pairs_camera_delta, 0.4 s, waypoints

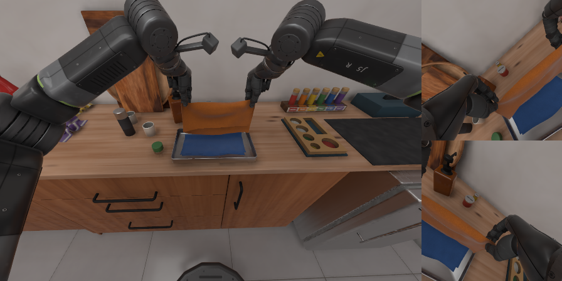R 135 -127 468, 0 73 68, -7 -68 73, 0, tips 16 38 124, 23 52 125, 6 53 125, -10 43 56, -22 42 51. L -80 -129 455, -1 73 69, -8 68 -73, 0, tips 14 -38 125, 22 -50 125, 4 -47 126, -10 -43 56, -22 -42 51. Base. Head 0 36. Camera 414, 0 -73 -68

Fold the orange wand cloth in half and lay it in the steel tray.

R: position x=-4 y=+13 z=-12 thumb thumb_x=+2 thumb_y=+20 thumb_z=-8 index index_x=-3 index_y=-11 index_z=-4 middle middle_x=-1 middle_y=-9 middle_z=-5 ring ring_x=+0 ring_y=+0 ring_z=+0 little little_x=+0 little_y=+0 little_z=+0 | L: position x=-4 y=+13 z=-12 grip=+1 thumb thumb_x=+3 thumb_y=-24 thumb_z=-10 index index_x=-2 index_y=+12 index_z=-5 middle middle_x=+1 middle_y=+11 middle_z=-6 ring ring_x=+0 ring_y=+0 ring_z=+0 little little_x=+1 little_y=+1 little_z=+1 | base forward=+0 left=+0 turn_left=+0.0 | head pan=+0.1 tilt=+0.0
